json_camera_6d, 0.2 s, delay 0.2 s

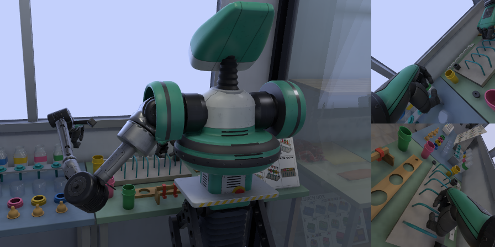R -82 154 1609, 7 92 38, -96 17 -23, 7, tips 18 31 106, 18 63 108, 6 44 73, -10 40 64, -22 39 57. L -415 79 1398, -6 81 58, -2 58 -81, 6, tips 18 -32 106, 18 -63 108, 7 -43 74, -10 -40 66, -21 -39 60. Base. Camera 724, 6 -95 -31
{"right": {"position": [-0.082, 0.154, 1.609], "rotation": [0.279, 0.350, -0.894, -0.958, 0.165, -0.235], "gripper": 0.007, "thumb": [0.018, 0.031, 0.106], "index": [0.018, 0.063, 0.108], "middle": [0.006, 0.044, 0.073], "ring": [-0.010, 0.040, 0.064], "little": [-0.022, 0.039, 0.057]}, "left": {"position": [-0.415, 0.079, 1.398], "rotation": [0.998, 0.059, 0.015, -0.022, 0.582, -0.813], "gripper": 0.006, "thumb": [0.018, -0.032, 0.106], "index": [0.018, -0.063, 0.108], "middle": [0.007, -0.043, 0.074], "ring": [-0.010, -0.040, 0.066], "little": [-0.021, -0.039, 0.060]}, "base": [0.000, 0.000, 0.000]}

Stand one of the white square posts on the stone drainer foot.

{"right": {"position": [-0.082, 0.149, 1.607], "rotation": [0.278, 0.349, -0.895, -0.958, 0.165, -0.234], "gripper": 0.007, "thumb": [0.017, 0.031, 0.106], "index": [0.018, 0.063, 0.108], "middle": [0.006, 0.044, 0.074], "ring": [-0.010, 0.040, 0.066], "little": [-0.021, 0.039, 0.059]}, "left": {"position": [-0.415, 0.079, 1.398], "rotation": [0.998, 0.059, 0.015, -0.022, 0.582, -0.813], "gripper": 0.006, "thumb": [0.018, -0.031, 0.106], "index": [0.018, -0.062, 0.108], "middle": [0.007, -0.044, 0.074], "ring": [-0.010, -0.040, 0.066], "little": [-0.021, -0.039, 0.060]}, "base": [0.000, 0.000, 0.000]}
